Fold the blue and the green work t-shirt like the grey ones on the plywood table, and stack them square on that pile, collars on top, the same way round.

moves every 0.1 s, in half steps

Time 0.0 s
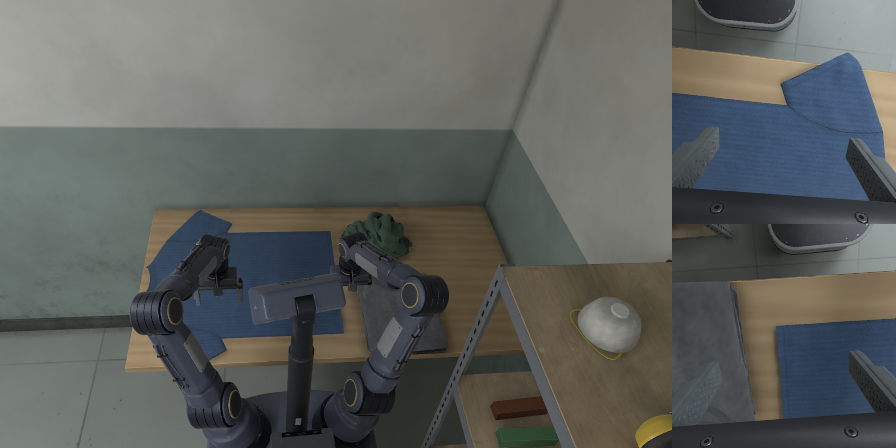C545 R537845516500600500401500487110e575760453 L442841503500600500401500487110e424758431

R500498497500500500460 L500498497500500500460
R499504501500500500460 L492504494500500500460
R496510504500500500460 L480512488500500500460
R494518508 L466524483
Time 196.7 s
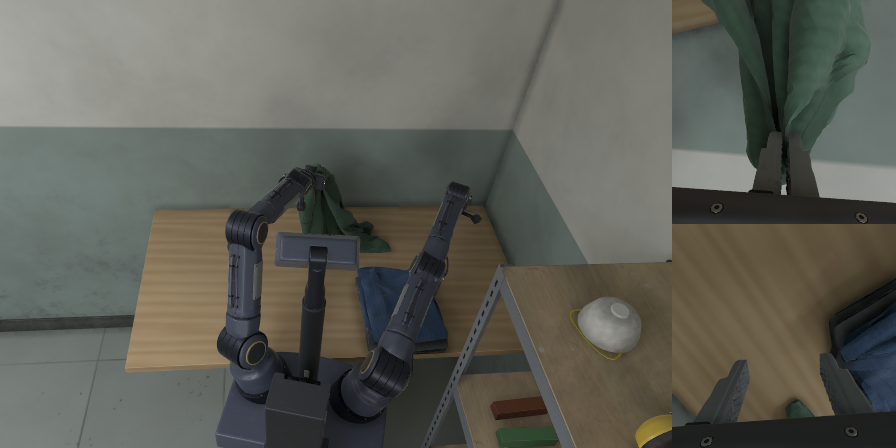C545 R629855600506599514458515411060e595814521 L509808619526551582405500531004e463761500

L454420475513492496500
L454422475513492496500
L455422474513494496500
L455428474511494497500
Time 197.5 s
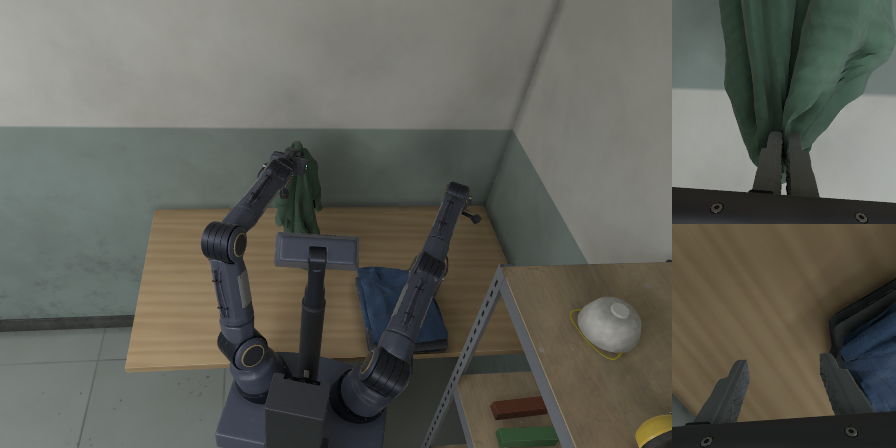C545 R629855600506599514458515411060e595814521 L492781610521537591403500522004e452756484

hold
hold
hold
hold
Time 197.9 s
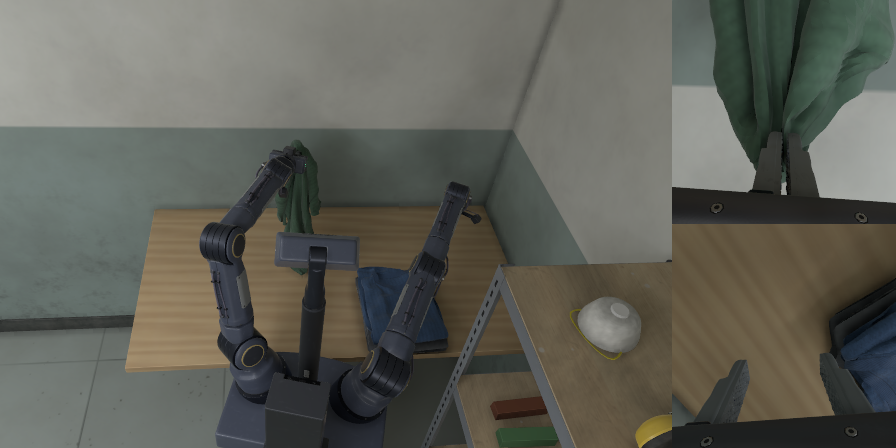C545 R629855600506599514458515411060e595814521 L492780610521537591403500522004e452756483

R499498496 L500498497501498499500
hold
hold
L500498497
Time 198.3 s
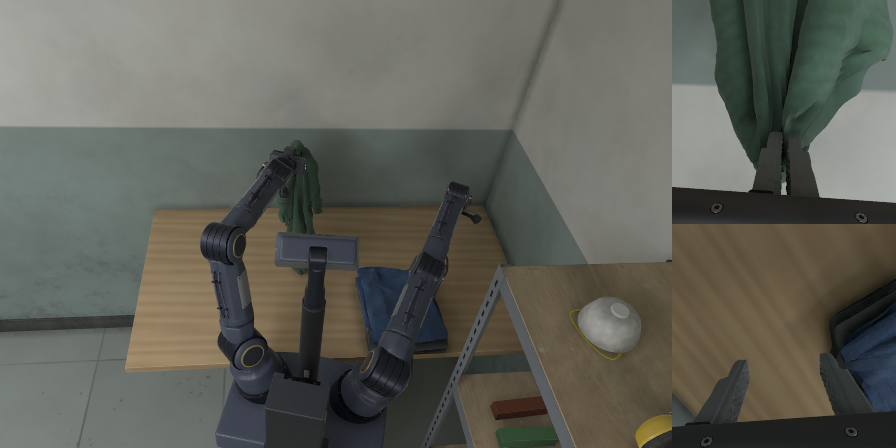C545 R629855600507599514458515411060e595814522 L492780610520536591402500522004e452756483

hold
hold
hold
hold
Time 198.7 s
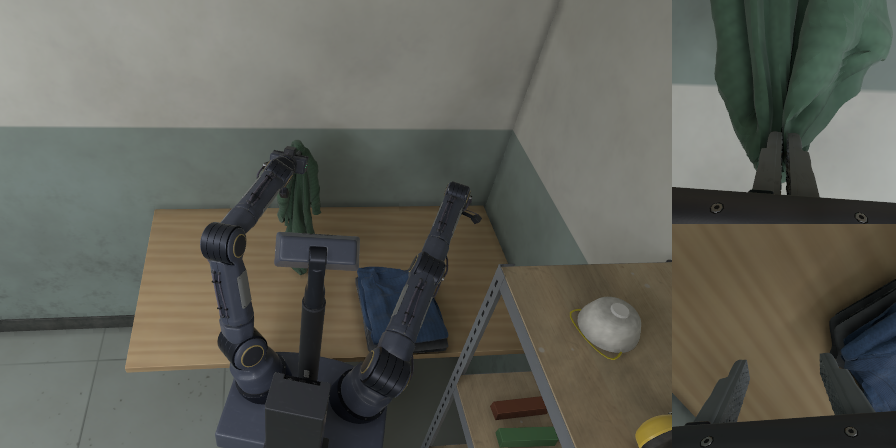C545 R629855600507599514458515411060e595815522 L492780610520536591402500522004e452756483

hold
hold
hold
hold
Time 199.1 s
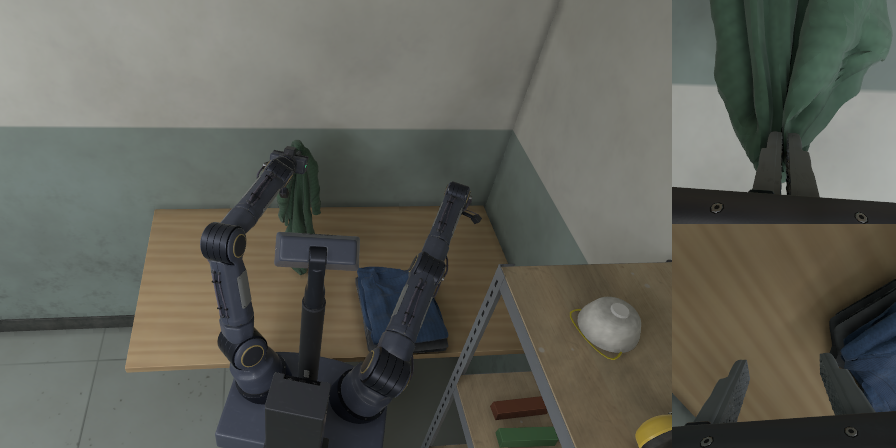C545 R629855600506599514458515411060e595815522 L492780610520536591402500522004e452756483

hold
hold
hold
hold
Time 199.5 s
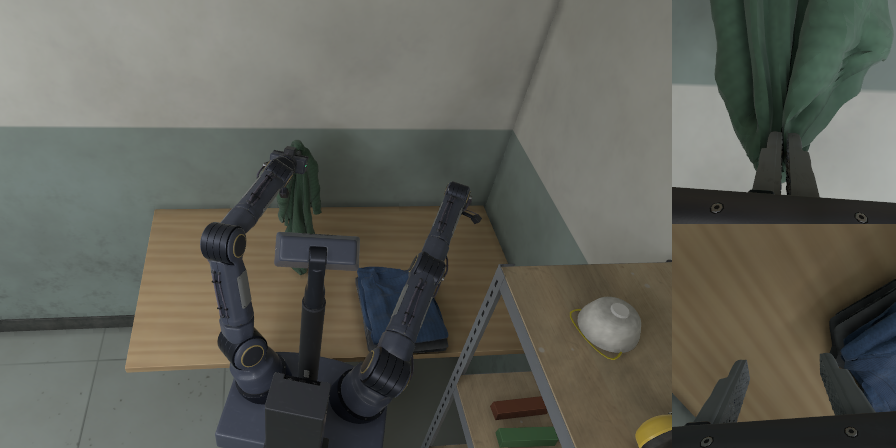C545 R629855600506599514458515411060e595815522 L492780610520536591402500522004e452756483

hold
hold
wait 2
B499502502
B496510509
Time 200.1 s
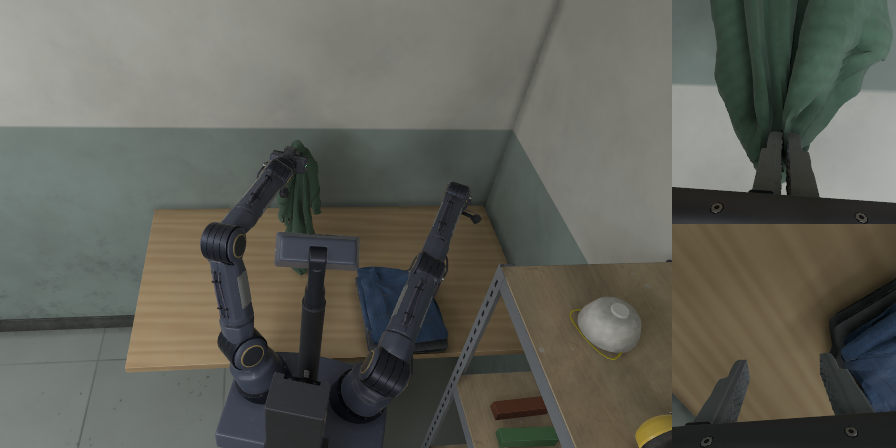C545 R629855600506599514458515410060e595815522 L492780610520536591402500521004e452756483

B492524520
B486539532
B482549540
L490498496 B480553544
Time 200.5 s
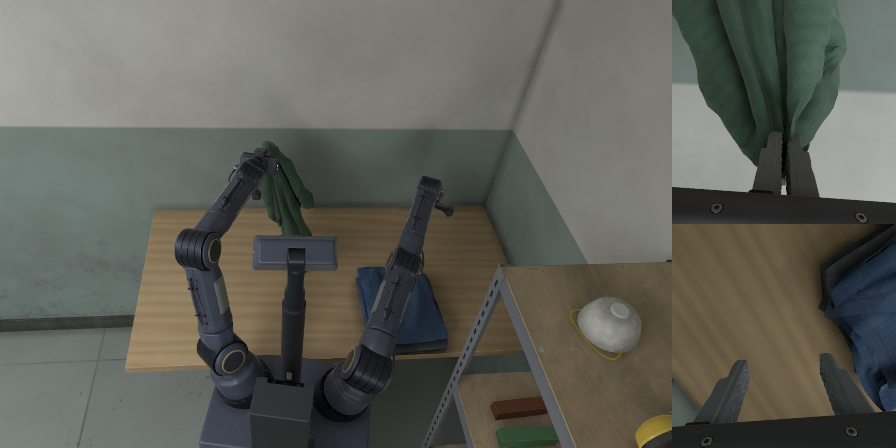C545 R600855607505599514466515407060e572814526 L462780605512536592401500513004e433756474

B481551542
B483544537
B488532528
B494516515
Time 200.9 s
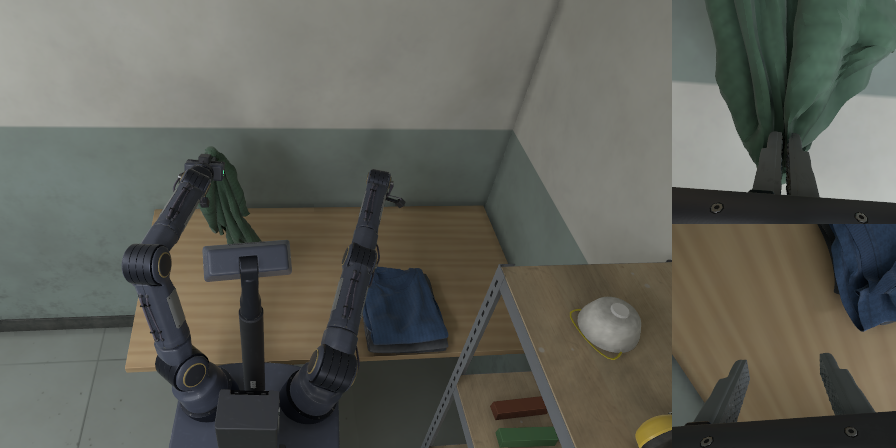C545 R560854611504599515476516404060e543815528 L424780594503536593400501503004e410756462

hold
hold
hold
hold
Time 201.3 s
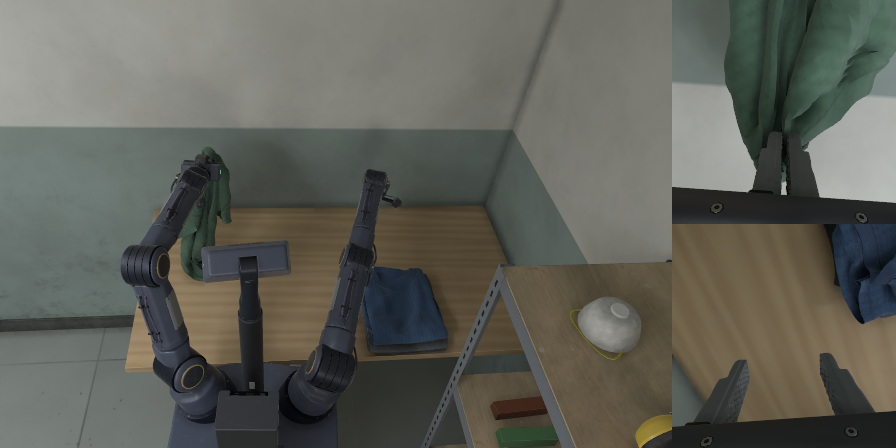C545 R560855612503599515477515404060e542815528 L424780594501536593400500502004e410756461

hold
hold
hold
hold
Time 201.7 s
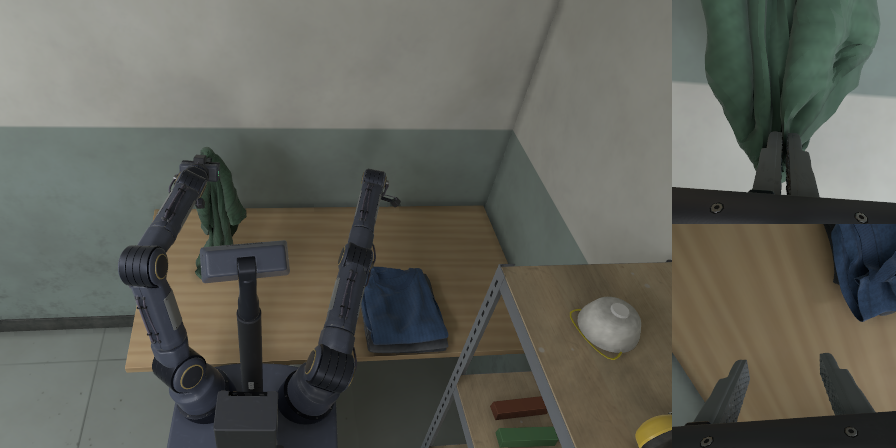C545 R559855612504599515477515404060e542815528 L423780594502536593400500502004e409756461

hold
hold
hold
hold
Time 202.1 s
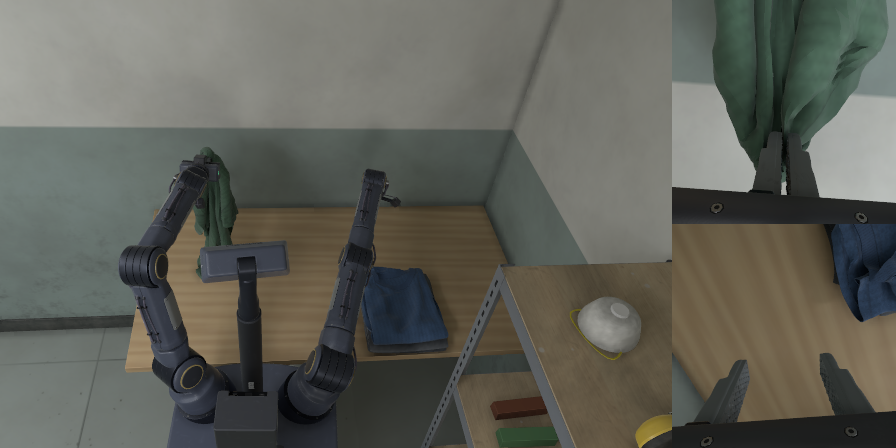C545 R559855612504599515477515404060e542815528 L423780594502536593400500502004e409756461

hold
R499492496504496499540 L504490496
R495486489509492497540 L507482496503500500500
R490478476514490497540 L513472496506500500500
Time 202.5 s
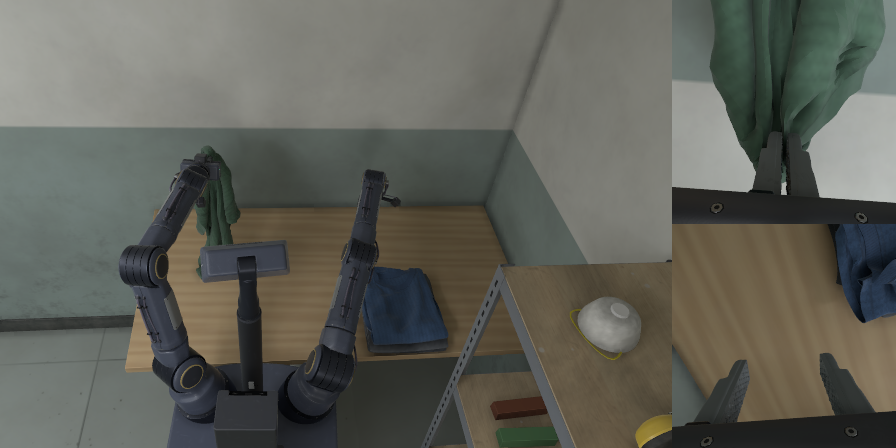C545 R559854611504598518480518404060e544804523 L424778594502536593400500502004e410756461

R488478470520486497540 L516466496506500500500
R488476470523482497536 L520460497506500500500
R483472469525478498500 L523452497507500499500
R482470467527478499500 L525452498507500499500
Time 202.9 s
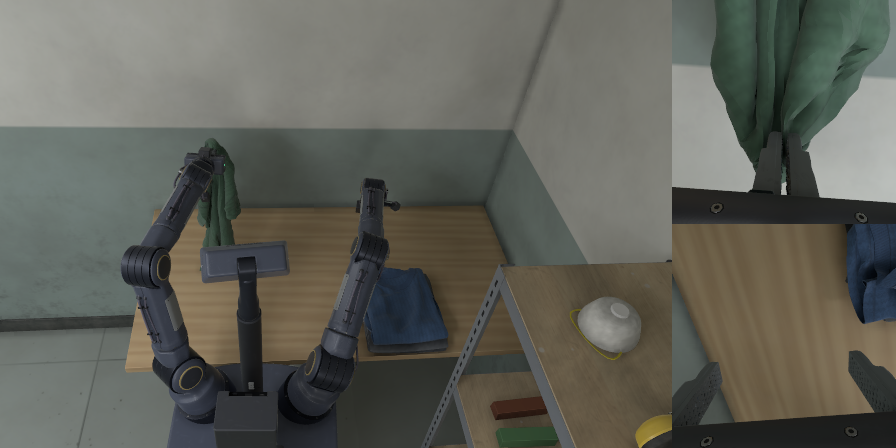C545 R556848605503594535493535407110e548782507 L428770594502532595400500502004e411756461

R482470467527478499500 L524452496508500500500
R482470467527478502500 L524452496508500500500
R481468469527478502500 L523452497506500500500
R481468469528480503500 L524452499506500500500
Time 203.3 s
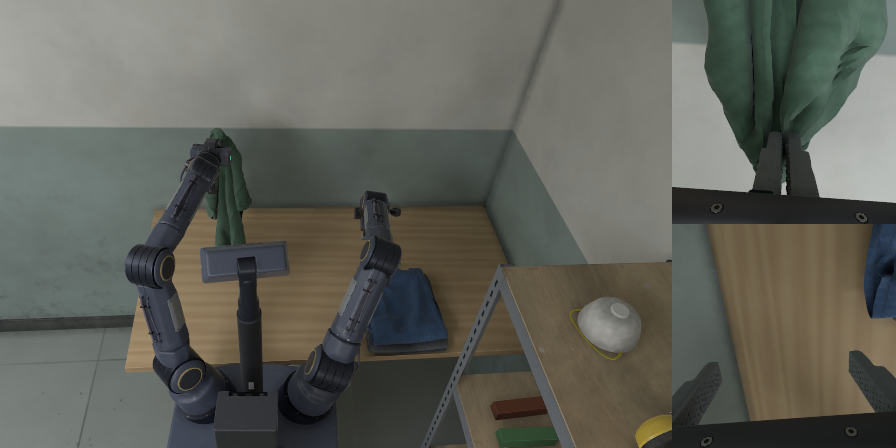C545 R553843600496586551505551414110e553771492 L432761594502528596400500502004e414755461

R479470470527480505500 L523456497508500500500
R479470470527480505500 L521456496508500500500
R478470469528478506500 L523454495507500499500
R476472470528478506500 L523456497507500499500
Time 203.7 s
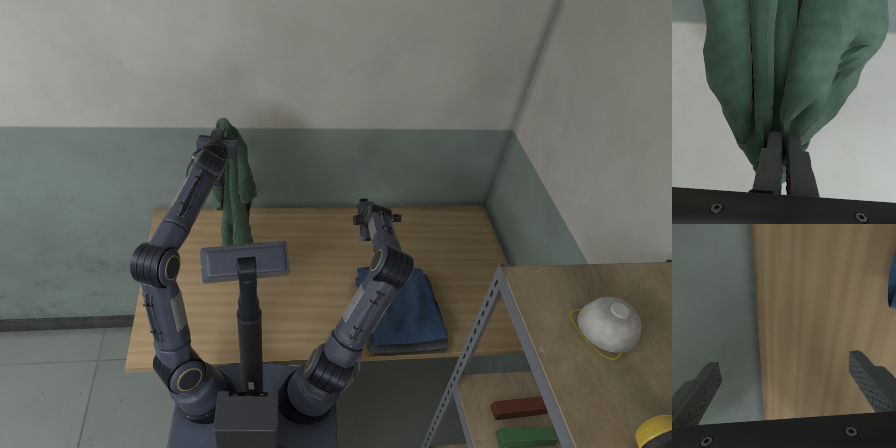C545 R548836593483572568517570430110e559767479 L438751593502523597400500502004e416755462

R478472471527480507500 L523458497508500500500
R476472473528480509500 L520460497507500502500
R476472473527480510500 L518460496506502500500
R478474474525480512500 L521462496507502499500
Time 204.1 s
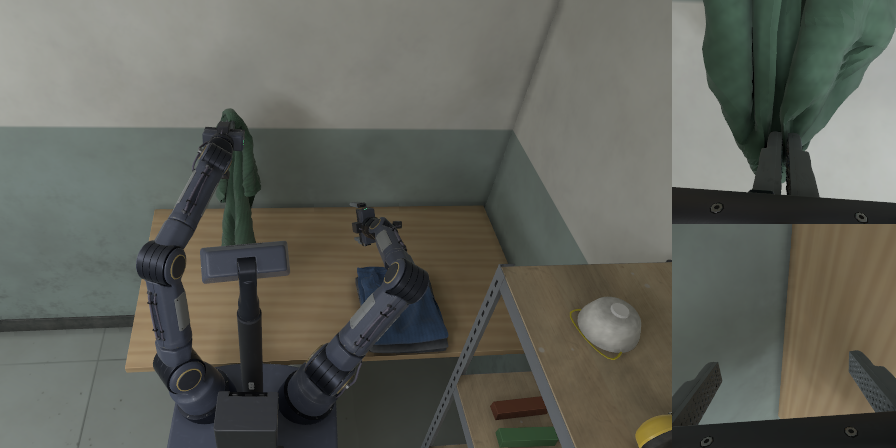C545 R543830587469555577521583449110e568768469 L443743593503518598400500503004e419756464

R476476476525478512500e571544470 L518464496507502499500
R476476476525478514500e585562473 L518464496507502499500
R476474476525478514500e588574476 L518466496506502500500
R476474476525478514500e585586481 L518466496506502500500
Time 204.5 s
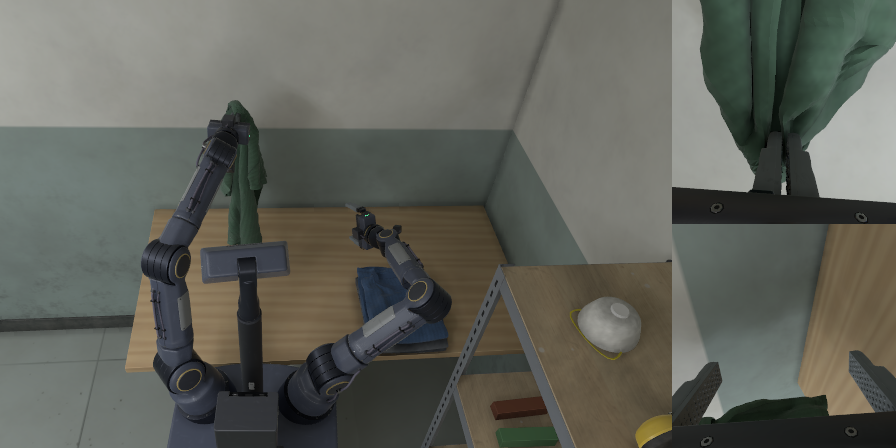C545 R538825582452537579518593468110e584780463 L448735593505514599400500505004e422756466

R476474476524478516500e581598488 L516468496507502499500
R475474477524478519500e574606495 L514468497507502499500
R473476478524478519500e564610502 L516470496506502500500
R475480480522480517500e551610509 L513474496506502500500
